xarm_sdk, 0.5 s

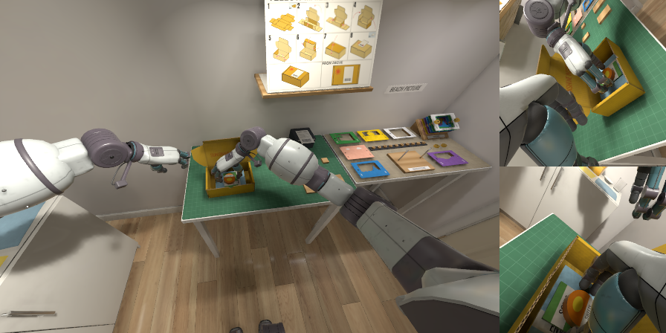R 665 12 49, 10 0 -99, -3 100 0, 64, tips 21 16 153, 30 100 154, 6 100 154. L 656 230 172, 41 10 -91, -26 96 -1, 54, tips 21 -21 153, 30 -95 155, 6 -95 155. Base. Head -9 49. Camera 167 -12 686, 65 -10 -75, -15 -99 0
right.set_servo_cartesian([665.3, 12.5, 48.9, -179.8, 5.8, -178.3])
right.set_gripper_position(456)
right.move_thumb(21.1, 15.8, 153.2)
right.move_index(29.5, 100.0, 154.3)
right.move_middle(5.8, 100.1, 154.5)
left.set_servo_cartesian([655.9, 229.9, 172.3, -179.6, 24.9, -164.5])
left.set_gripper_position(384)
left.move_thumb(21.4, -20.7, 153.5)
left.move_index(29.8, -94.7, 154.7)
left.move_middle(5.6, -94.9, 154.6)
base.move(0.0, 0.0, 0.0)
head.move(-8.6, 48.8)

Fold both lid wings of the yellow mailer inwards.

right.set_servo_cartesian([664.0, -19.3, 121.3, -180.3, 8.5, -175.1])
right.set_gripper_position(397)
right.move_thumb(21.2, 22.5, 153.2)
right.move_index(29.5, 95.5, 154.4)
right.move_middle(5.8, 95.9, 154.5)
left.set_servo_cartesian([658.5, 230.5, 172.1, -179.2, 27.0, -167.4])
left.set_gripper_position(382)
left.move_thumb(21.4, -20.7, 153.4)
left.move_index(29.6, -95.2, 154.7)
left.move_middle(5.6, -94.3, 154.6)
